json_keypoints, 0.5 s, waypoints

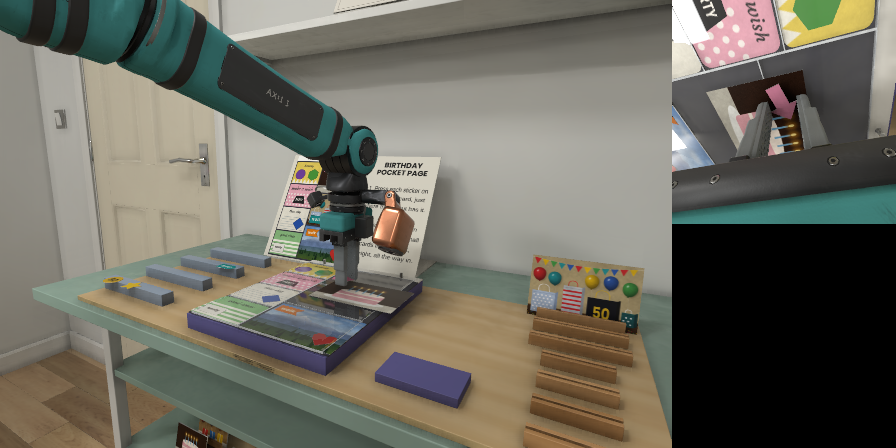R 673 -301 58, 0 0 -100, 96 -28 0, 28. Camera -8 -464 288, 95 26 -19, 26 -97 0
{"arm": {"points": [672.7, -301.3, 177.8, 650.1, -293.9, 57.7, 696.4, -307.5, 57.8]}}

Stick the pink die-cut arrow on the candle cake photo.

{"arm": {"points": [672.9, -300.5, 176.5, 651.8, -292.0, 56.5, 694.8, -307.6, 56.6]}}
